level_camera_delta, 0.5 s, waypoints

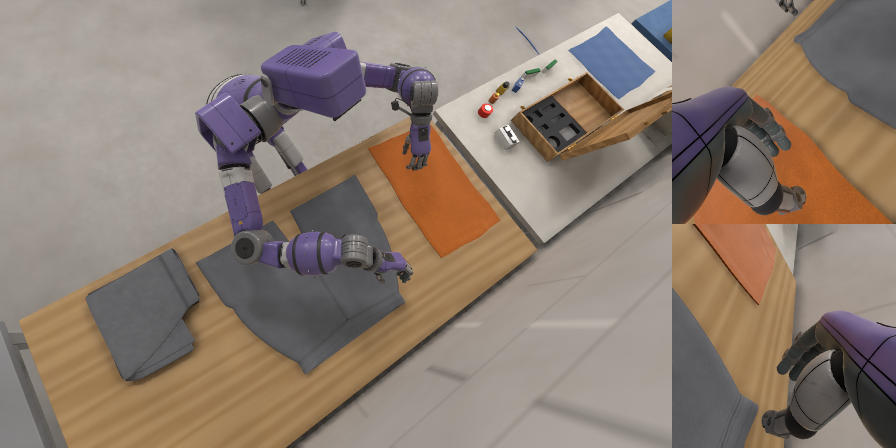R 282 930 144, 25 86 -45, 93 -10 35, 42, tips 15 19 124, 21 75 125, 4 77 125, -12 77 122. L 357 910 549, 0 100 0, -24 0 97, 42, tips 15 -19 124, 21 -75 125, 4 -77 125, -12 -77 122. Base. Camera 1868, 11 94 31, 99 -12 0

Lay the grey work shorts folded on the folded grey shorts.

R525529476499495502503t500498500i500502500m500500501r500500500 L423542481500567500503t500502500i500498500m500500501r500500500 B500500500
